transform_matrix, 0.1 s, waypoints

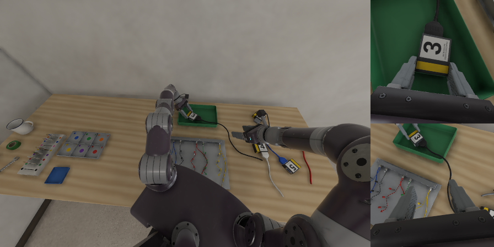R 427 -29 1030, 33 58 -75, 87 -50 -1, 64. L 539 330 831, 0 -67 -75, -100 1 -2, 60. Base. Camera 5 39 1560, 50 30 -82, 51 -86 0
right matrix: 0.377 0.867 0.326 0.427 0.648 -0.498 0.576 -0.029 0.662 -0.005 -0.750 1.030; gripper: 0.064
left matrix: -0.021 -1.000 0.004 0.539 -0.747 0.013 -0.665 0.330 0.665 -0.017 -0.747 0.831; gripper: 0.060
base: 0.000 0.000 0.000

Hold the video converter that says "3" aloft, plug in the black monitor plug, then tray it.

right matrix: 0.377 0.868 0.322 0.428 0.652 -0.496 0.574 -0.028 0.658 -0.007 -0.753 1.029
left matrix: -0.027 -1.000 -0.005 0.539 -0.749 0.024 -0.662 0.331 0.662 -0.014 -0.749 0.830; gripper: 0.050
base: 0.000 0.001 0.000
